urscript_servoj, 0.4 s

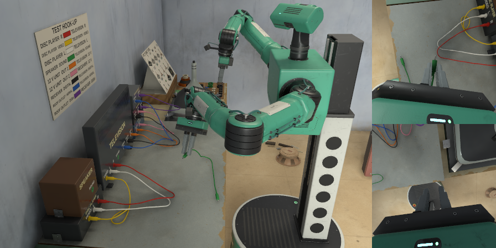R joints 130 53 -103 138 -68 85 -98, 374 -195 269, 15 0 -99, 0 -100 0, 23. L joints 101 58 -100 128 74 -108 136, 486 341 165, 17 47 -86, 94 -35 0, 11. Torso joints 530. Base. Camera 357 1402 809, 11 -89 -44, -99 -11 -2
servoj([2.2715, 0.9265, -1.7973, 2.4173, -1.1906, 1.4807, -1.7058]) # right
rq_move(201) # right
servoj([1.7670, 1.0138, -1.7487, 2.2265, 1.2857, -1.8898, 2.3654]) # left
rq_move(231) # left
set_torso([0.530])
set_base([0.000, 0.000, 0.0000])

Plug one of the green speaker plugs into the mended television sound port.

servoj([2.2701, 0.9274, -1.7984, 2.4189, -1.1932, 1.4785, -1.7050]) # right
servoj([1.8306, 0.8953, -1.7914, 2.0655, 1.2162, -1.6896, 1.9634]) # left
rq_move(255) # left
set_torso([0.532])
set_base([0.000, 0.000, 0.0003])
